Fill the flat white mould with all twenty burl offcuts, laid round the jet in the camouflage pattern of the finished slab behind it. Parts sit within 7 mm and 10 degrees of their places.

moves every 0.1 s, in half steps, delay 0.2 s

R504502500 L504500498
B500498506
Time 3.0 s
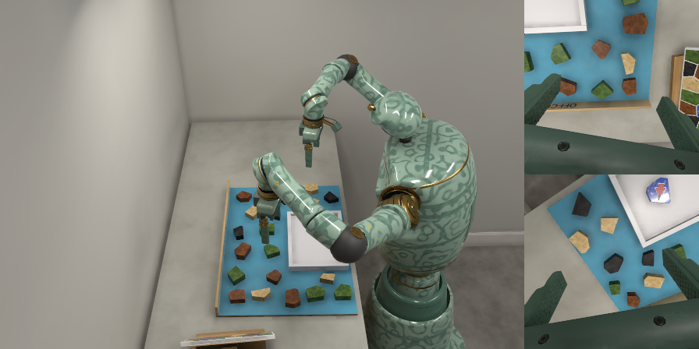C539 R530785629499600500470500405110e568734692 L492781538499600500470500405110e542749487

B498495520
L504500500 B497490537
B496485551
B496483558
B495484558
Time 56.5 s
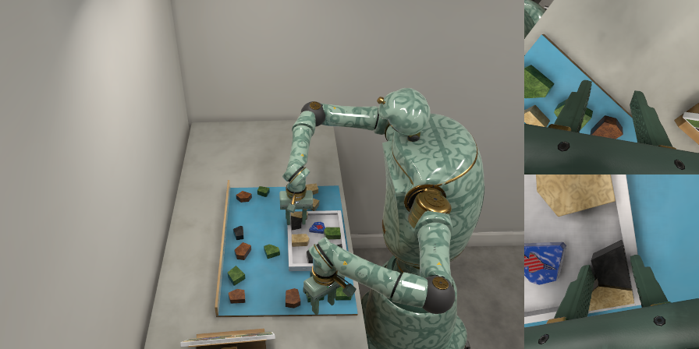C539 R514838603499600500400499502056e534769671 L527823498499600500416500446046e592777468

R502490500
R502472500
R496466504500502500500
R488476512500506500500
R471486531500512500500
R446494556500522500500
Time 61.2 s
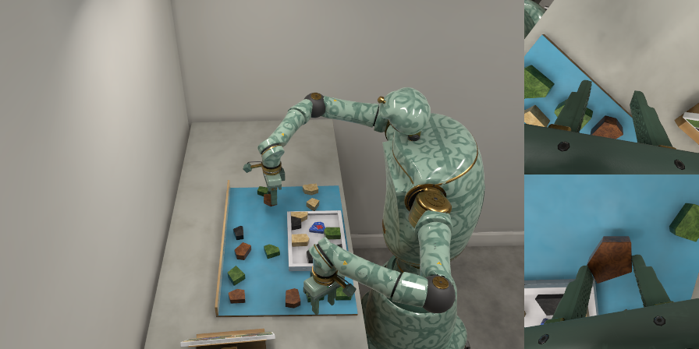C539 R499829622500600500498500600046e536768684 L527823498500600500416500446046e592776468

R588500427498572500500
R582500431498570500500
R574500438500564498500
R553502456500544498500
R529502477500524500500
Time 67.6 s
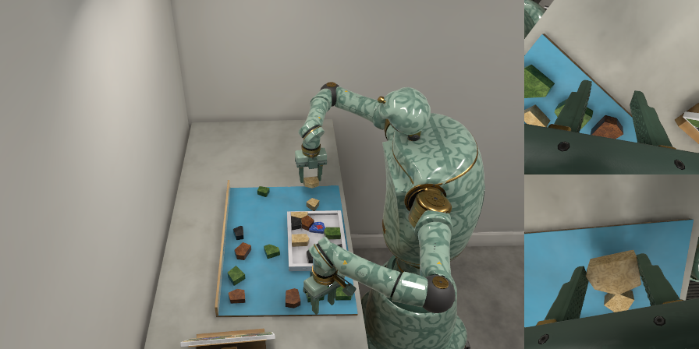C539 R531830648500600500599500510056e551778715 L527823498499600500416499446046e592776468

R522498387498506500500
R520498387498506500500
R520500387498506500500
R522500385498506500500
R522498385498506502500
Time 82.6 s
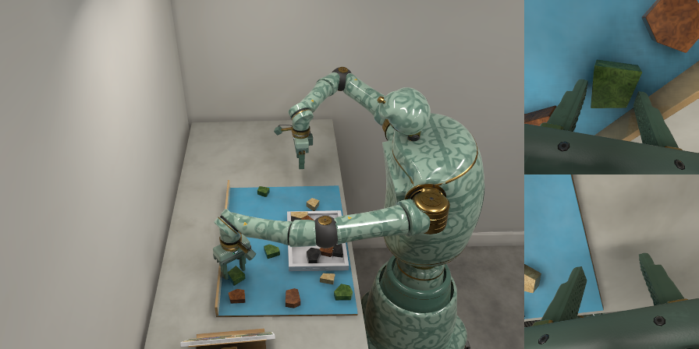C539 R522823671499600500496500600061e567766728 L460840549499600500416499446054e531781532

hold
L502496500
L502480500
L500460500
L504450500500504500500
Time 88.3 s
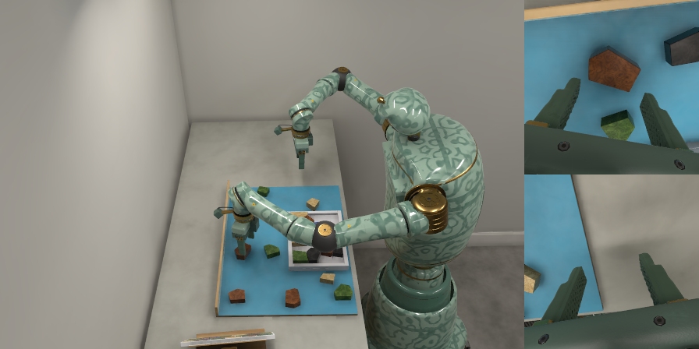C539 R522823671499600500496500600061e567766728 L469834573501600500536500593069e531788537

hold
L500498500500500502500
hold
hold
L504510498
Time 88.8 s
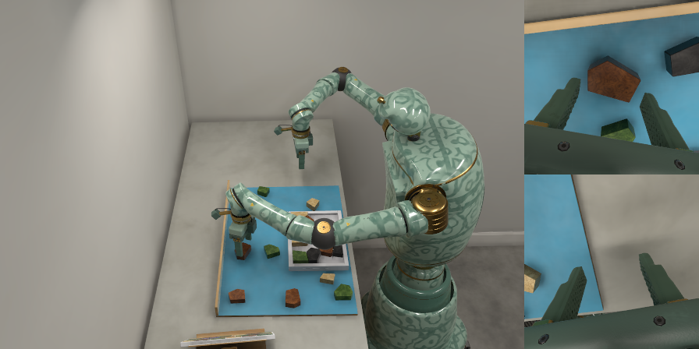C539 R522823671499600500496500600061e567766728 L468835573500600500536500593069e531789537

L506522498
L504522500
L502516500
L502508500
hold
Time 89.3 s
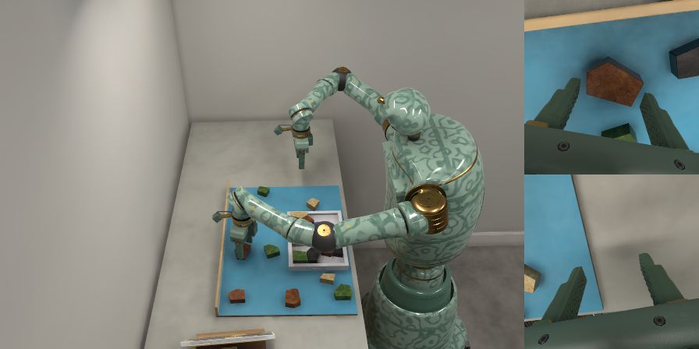C539 R522823671499600500496500600061e567766728 L469839573499600500536500593069e531791536

hold
L500498500500500500486
hold
hold
hold
hold
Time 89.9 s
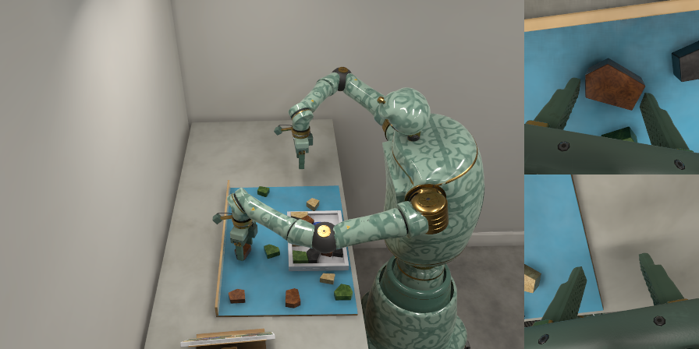C539 R522823671499600500496500600061e567766728 L469840573500600500536500593069e531792537

hold
L502496500
L502480500
L500460500500500500496
L502450500500498500500
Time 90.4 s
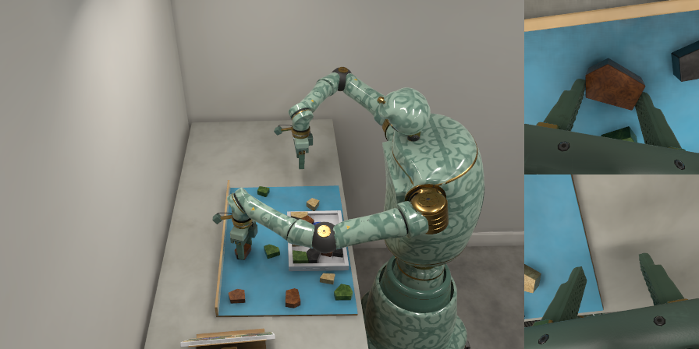C539 R522823671499600500496500600061e567766728 L469838573500600500536500593058e531791536

L510452500500490500500
L528468499500468500500
L546484499500444500500
L560494498502426500500e510488440
L568498500502414498500e514480438
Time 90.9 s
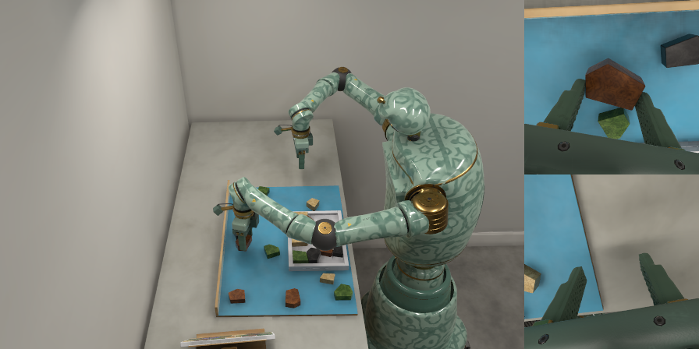C539 R522823671499600500496500600061e567766728 L473829573499600500519501598058e532786530

L574500500502410498500e514476444
L574500500500410498500
L574500500502408496500
L572500500502408498500
L572498500500408498500
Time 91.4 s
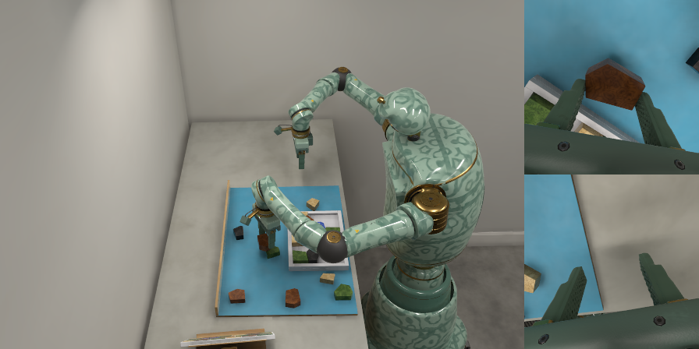C539 R522823671499600500496500600061e567766729 L492828573498600500441499581058e536780514

L572498500500410498500
L570500500502414498500
L562502500502422498500
L544502501500446498500
L524500501500470498500
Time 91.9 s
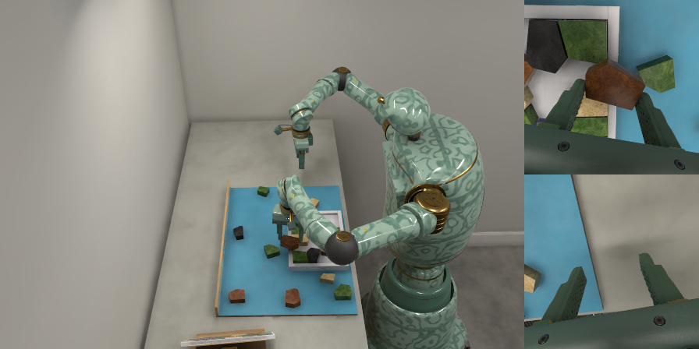C539 R522823671499600500496500600061e567766728 L511829573498600501400498509058e541771506

L510500500500486498500
hold
hold
hold
L502500502
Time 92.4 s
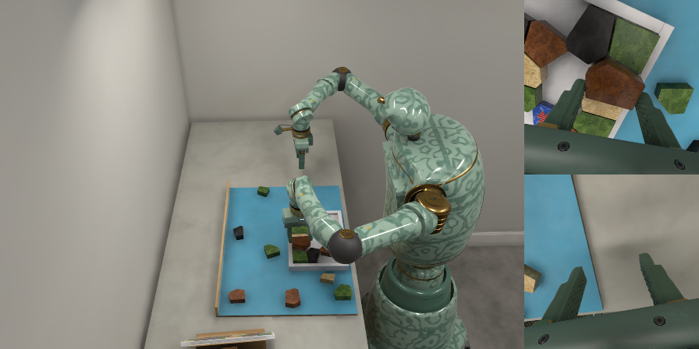C539 R522823671499600500496500600061e567766728 L515829573500600500401500488058e541770505

L502504502
L502510500
L502514500
L502520500
L500524500
L500520498
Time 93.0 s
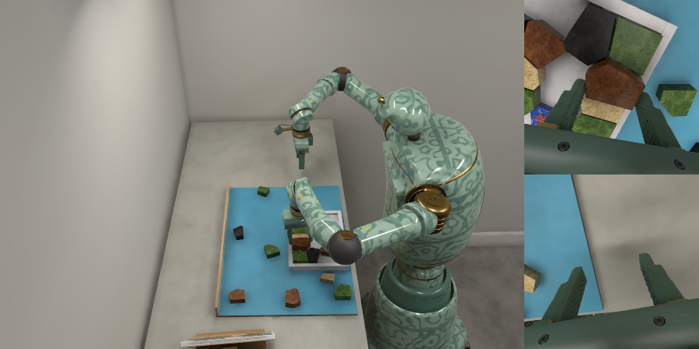C539 R522823671499600500496500600061e567766728 L516832573500600500401500488058e541772506

L500514498
hold
hold
hold
L502498500500500500510
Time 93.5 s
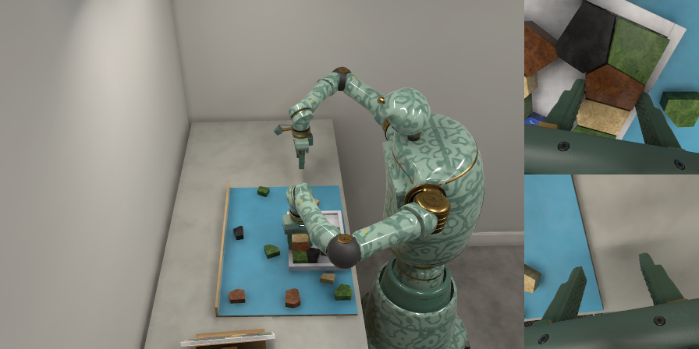C539 R522823671499600500496500600061e567766728 L515836573500600500401500488058e541774505

L502498500500500500504
hold
L500500500
L500490500
L500472500
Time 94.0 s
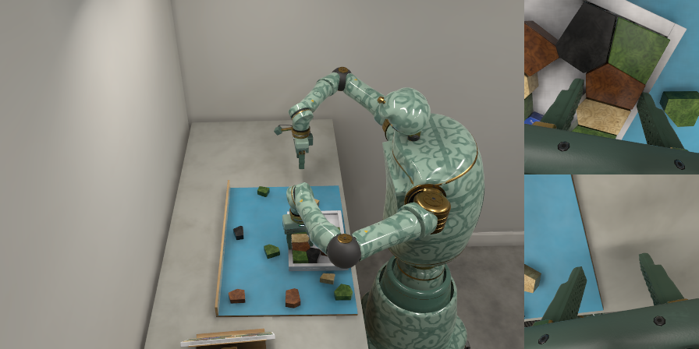C539 R522823671499600500496500600061e567766728 L515836573500600500401500488062e541774505

L500468494
L499482484500502500500
L493494460500504502500
L486496426500504500500
L481496401500506500500
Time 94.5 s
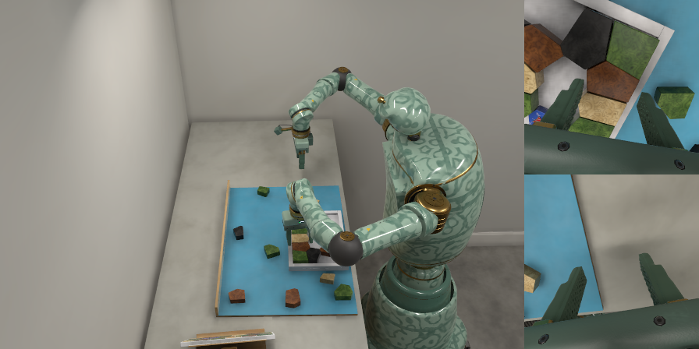C539 R522823671499600500496500600061e567766728 L515831570499600500401499489062e543772502

L480498391500508500500
L478500387498506500500
L476500387498506500500
L481508395498506500500
L483518411500506502500
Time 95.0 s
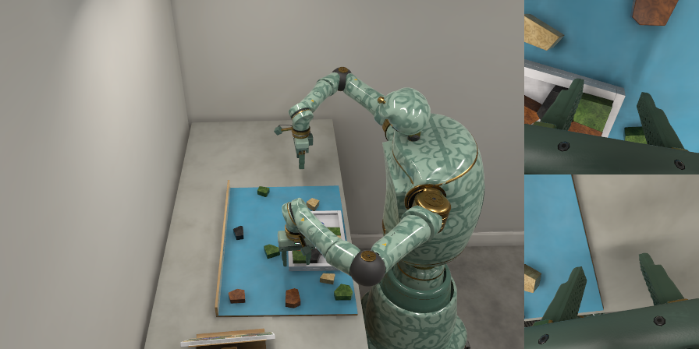C539 R522823671499600500496500600061e567766729 L509831542499600500400499495062e558775485

L488522440
L495518470
L500510492498500500500
hold
hold
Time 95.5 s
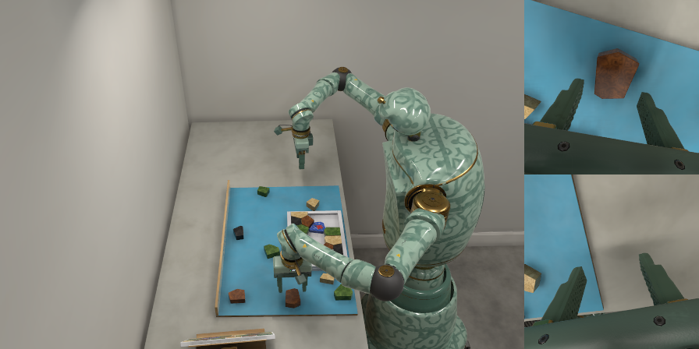C539 R522823671499600500496500600061e567766729 L506835524499600501400499499062e564778480

hold
L500508500500500500492
L500518500
L502520500
L502516500
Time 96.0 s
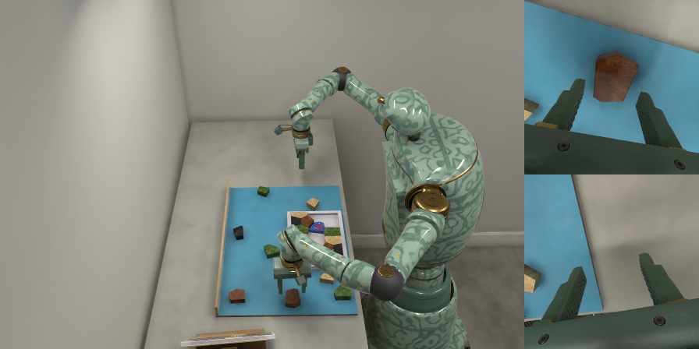C539 R522823671499600500496500600061e567766728 L506838524499600500400499499054e563779480

L500508500
hold
hold
hold
L502498500500500500485
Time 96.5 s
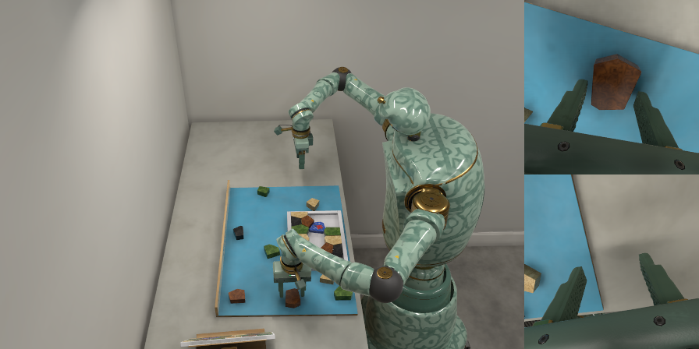C539 R522823671499600500496500600061e567766728 L506840525499600500400499499054e563780481

hold
hold
hold
L500488500
L500470500
L502456502
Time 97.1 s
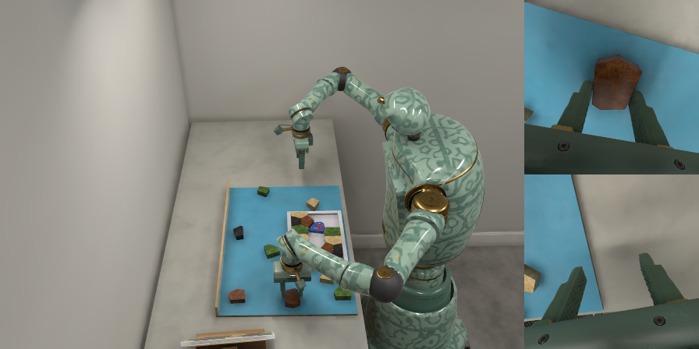C539 R522823671499600500496500600061e567766728 L506839524499600500400499499042e563780481

L504450506500504500500
L513458526500520500500
L524476557500544500500
L535490583498564500500
L545498601498580500500
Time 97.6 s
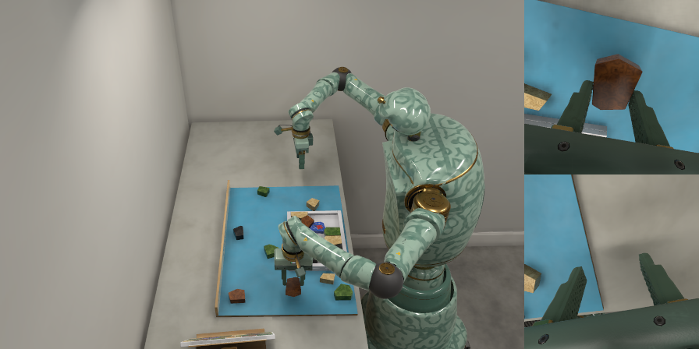C539 R522823671499600500496500600061e567766728 L508829531499600500401499516042e562776482

L550498608500588500500
L550498612502588498500
L550500612500588498500
L550500612500590500500
L550500608502586500500
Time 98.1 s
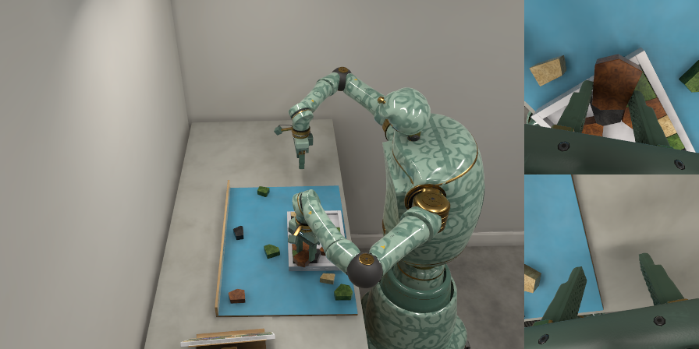C539 R522823671499600500496500600061e567766728 L522829564498600499452500588042e548777494

L547502603502582498500
L537502581500566498500
L522500551500540500500
L511500524502518500500
L504500506502506500500
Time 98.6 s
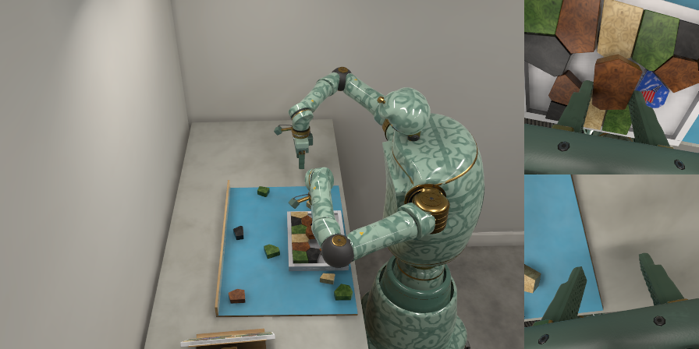C539 R522823671499600500496500600061e567766728 L531829585499600499508501600042e537780513

hold
hold
hold
L502502500
L502504500
L502508500
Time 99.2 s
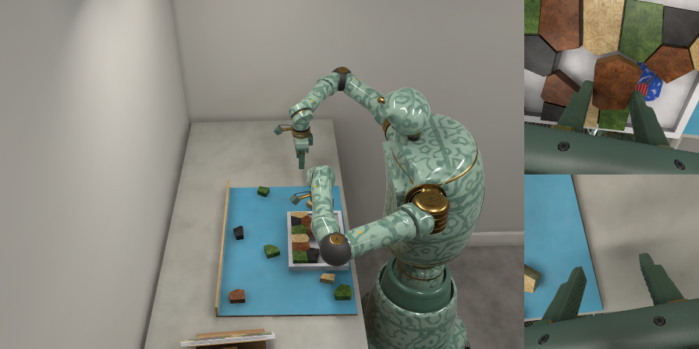C539 R522823671499600500496500600061e567766728 L532829585499600500511500599042e536781514

L500514500
L500522500
L500524500
L500520500
L500514502
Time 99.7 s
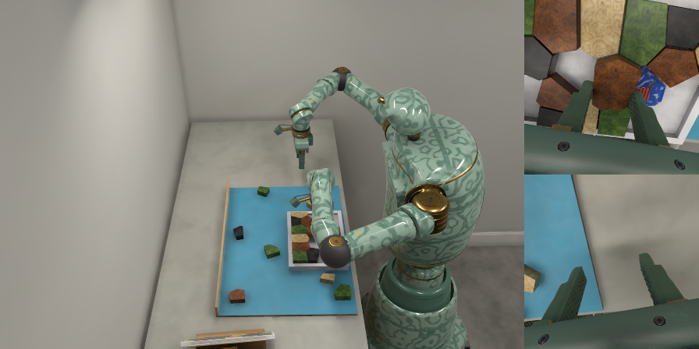C539 R522823671499600500496500600061e567766728 L532834585499600500511501599042e536785514

hold
hold
hold
L502500500500500500513
hold
hold
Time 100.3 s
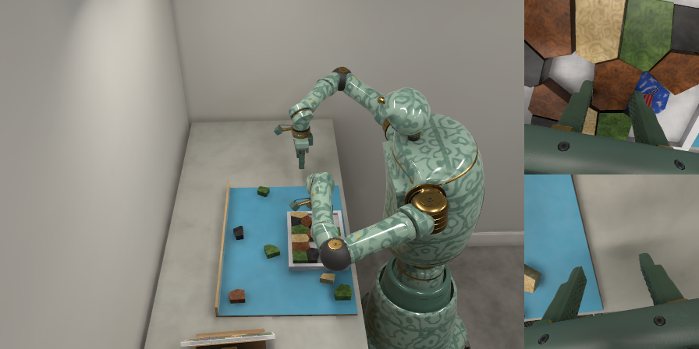C539 R522823671499600500496500600061e567766728 L532836586499600500511500599051e537786514

hold
L500488500
L500472500
L496468498
L488482494500496500500
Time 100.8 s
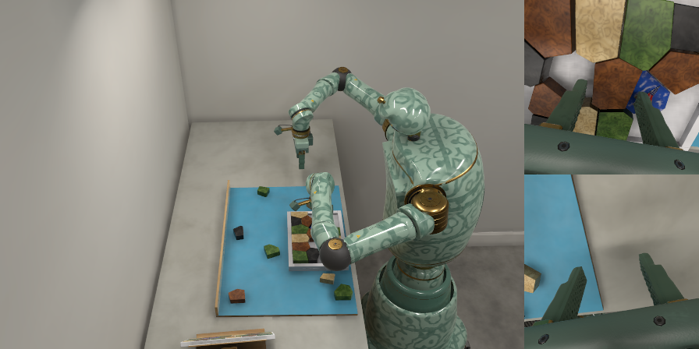C539 R522823671499600500496500600061e567766728 L532835586499600500511500599055e536784514

L464492487500488500500
L433496480500478500500
L413498475500472500500
L403498471500468502500
L399500469500466502500
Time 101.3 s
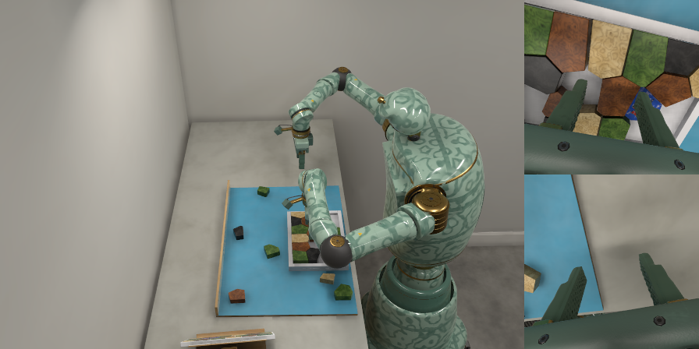C539 R522823671499600500496500600061e567766728 L521831582499600500499500600055e537782512

L397500469500466502500
L405508471500470502500
L421518477500476502500
L445522482500482502500
L474518493500490502500
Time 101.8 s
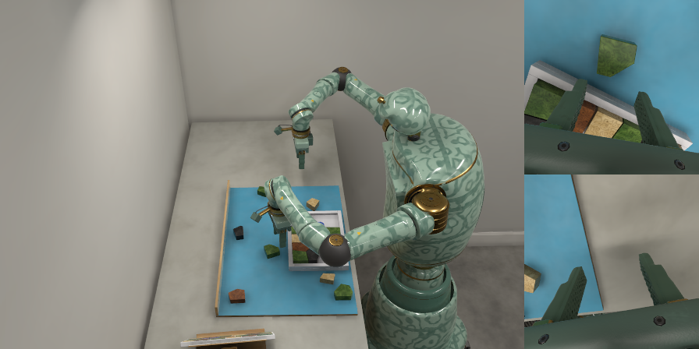C539 R522823671499600500496500600061e567766728 L492833574500600500467500594055e535783516

L492510498
hold
L500500500
hold
hold
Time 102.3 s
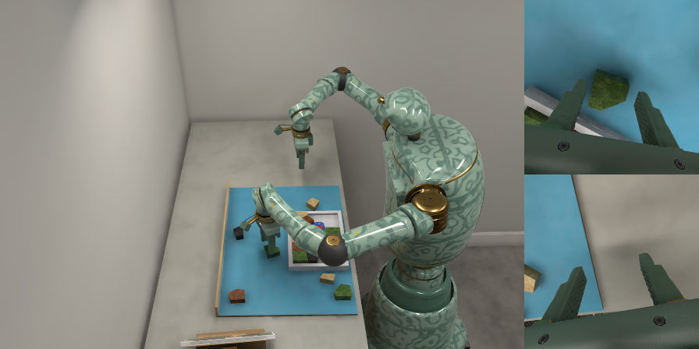C539 R522823671499600500496500600061e567766728 L488835573499600500463500593055e535785517

L502510500
L502518498
L502518498
L502516500
hold
hold
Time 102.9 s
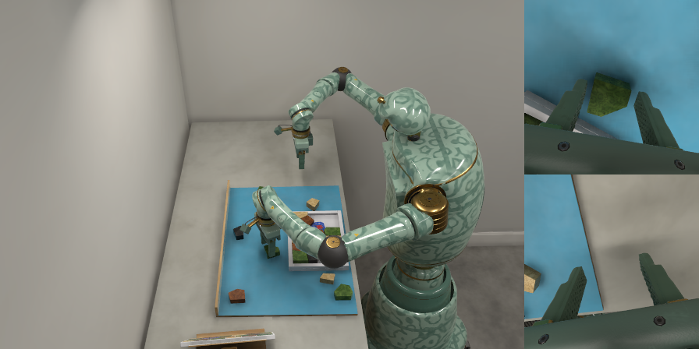C539 R522823671499600500496500600061e567766728 L488839572499600500463500593055e535788517

hold
L502500500500500500485
hold
hold
hold
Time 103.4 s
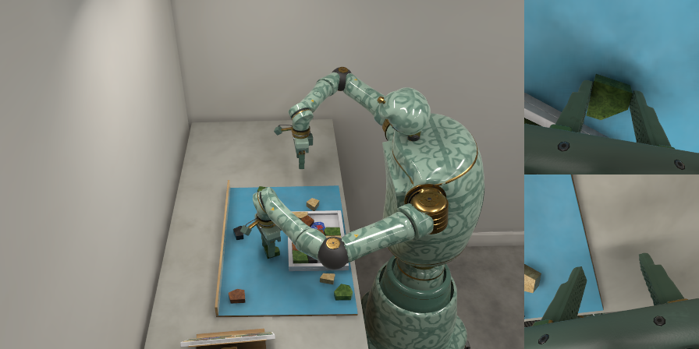C539 R522823671499600500496500600061e567766728 L488840573499600500463500593043e535788517

L500488500
L500470500
L502454500500498500500
L504450502500494500500
L512458508500480500500
L527476519500456500500
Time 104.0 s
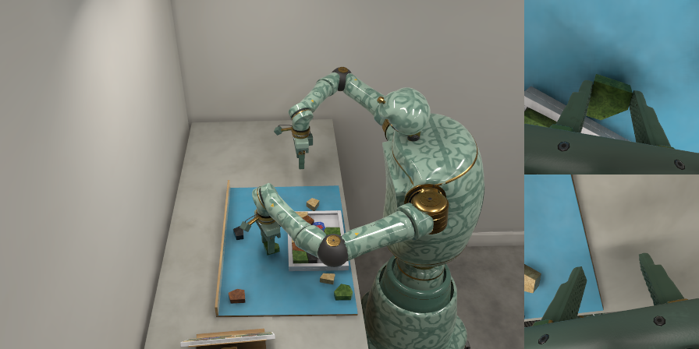C539 R522823671499600500496500600061e567766728 L488833573499600500462499592043e535783517

L539490531500434500500
L547498536500420498500
L551498540500412498500
L553498540500410500500
L553498540502410500500
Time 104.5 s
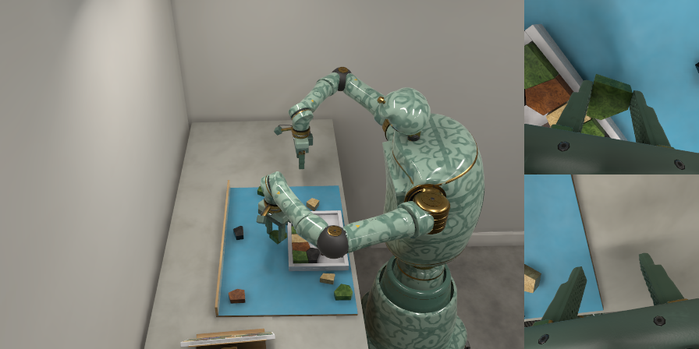C539 R522823671499600500496500600061e567766728 L498828580499600500418499558043e535774518

L553498540502410500500
L553498540500410498500
L551498540500410498500
L551498540502408500500
L551500538502408500500
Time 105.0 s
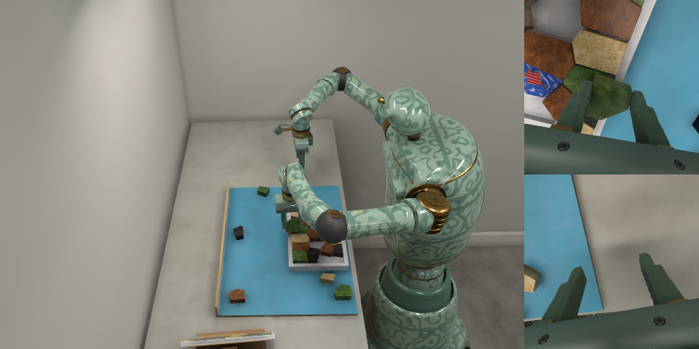C539 R522823671499600500496500600061e567766728 L512829591499600499403499475043e534763524

L553500538502410500500
L553498540500410498500
L551498540500412498500
L547500538502416500500
L539502529502434500500
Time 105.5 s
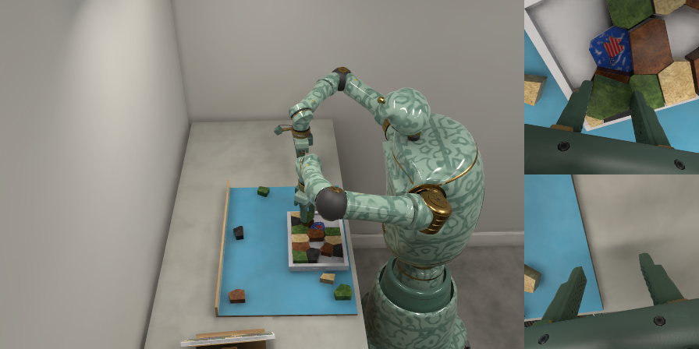C539 R522823671499600500496500600061e567766728 L527829603499600499457499410043e535750536

L525500517500458500500
L510500508500480500500
L504498502
hold
L500498500500500500500
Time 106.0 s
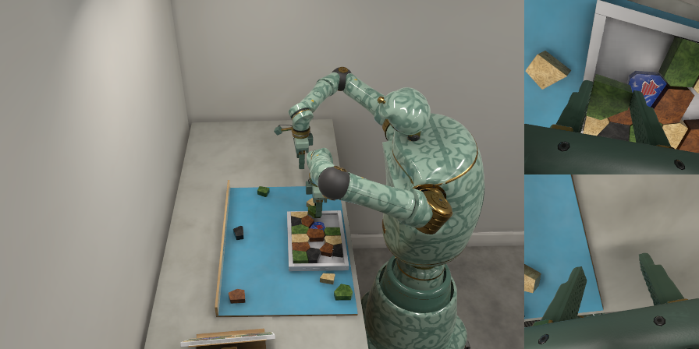C539 R522823671499600500496500600061e567766728 L534829608499600500500500400043e537745543

hold
L502500500
hold
L502502500
L502508500
L502512500
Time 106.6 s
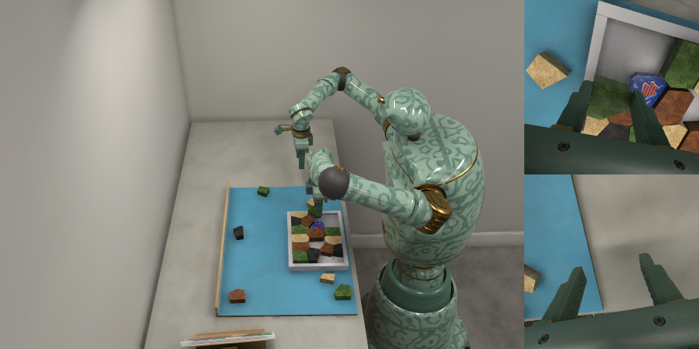C539 R522823671499600500496500600061e567766728 L534829608499600500500500400043e537745543

L502518500
L500522500
L500522500
L500518500
L502510500
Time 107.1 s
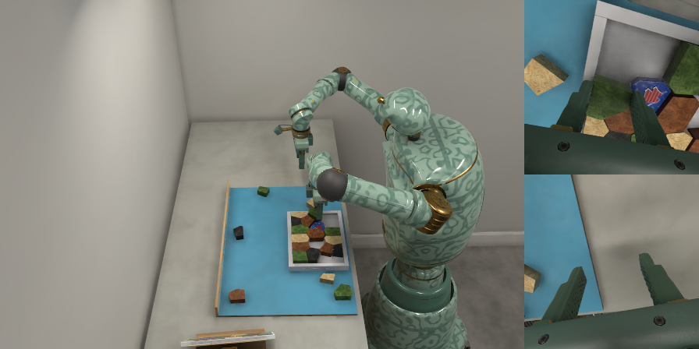C539 R522823671499600500496500600061e567766728 L534835609499600500500500400043e536748544

hold
hold
hold
L500500500500500500519
hold
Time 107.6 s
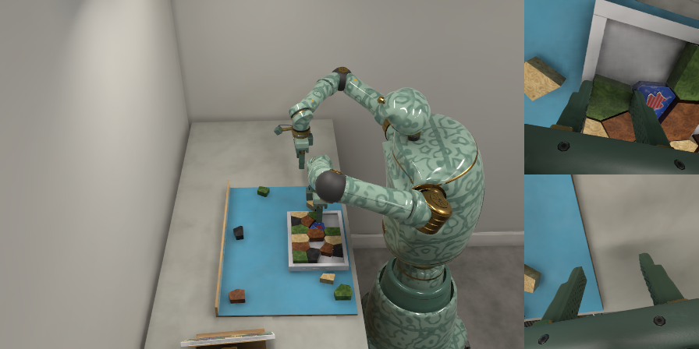C539 R522823671499600500496500600061e567766728 L534836609499600500500500400043e535749544

hold
hold
L502488500
L502472500
L502468494500498500500
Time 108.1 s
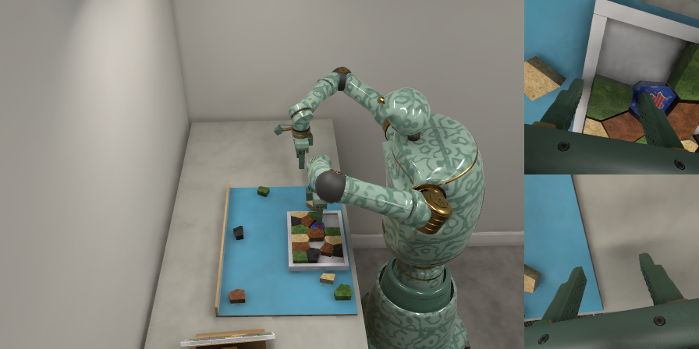C539 R522823671499600500496500600061e567766728 L534836609499600500500500400062e536749544

L503482484500496500500
L505494460500488500500
L510496426500478500500
L515496403500472500500
L516498391500468500500
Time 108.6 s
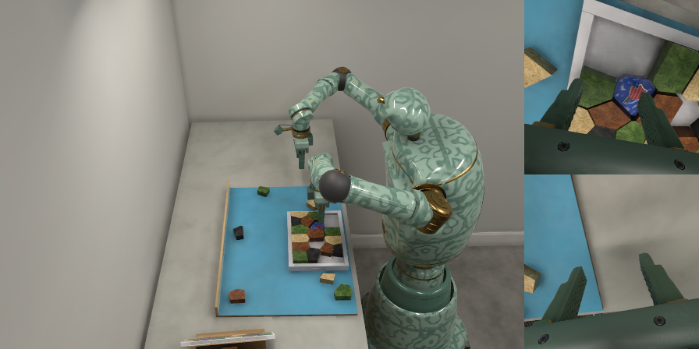C539 R522823671499600500496500600061e567766729 L535831599499600500509500400062e539744535

L516498389500468498500
L516498387498468498500
L516500387498468500500e555506394
L518500387498468500500e560540380
L518500387498466498500e572572368
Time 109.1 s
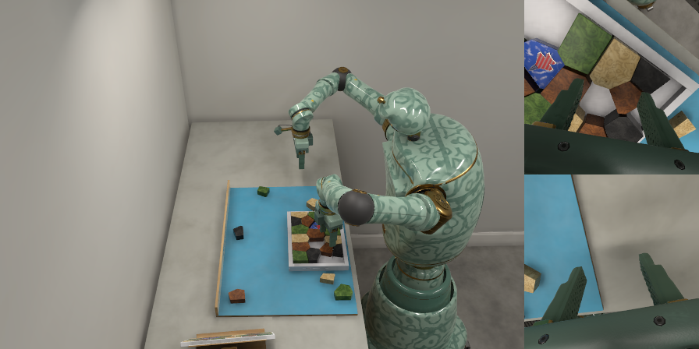C539 R522823671499600500496500600061e567766729 L540831566499600501542501409062e551742506

L516500387498466498500e586582379
L516502387498468500500e603582395
L516502389498468500500e613586410
L515508397498470500500e606582437
L513518412498474500500
